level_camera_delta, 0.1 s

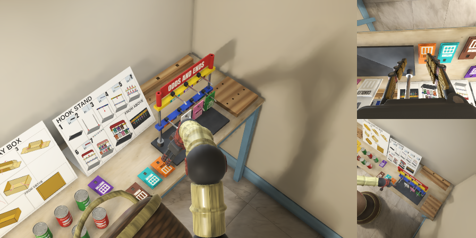R -9 1405 942, -22 95 22, -69 1 -73, 61. Base. Camera 1481, 1 78 63, 100 -1 0

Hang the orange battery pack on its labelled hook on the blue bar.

R486505487487499487500 B500500500
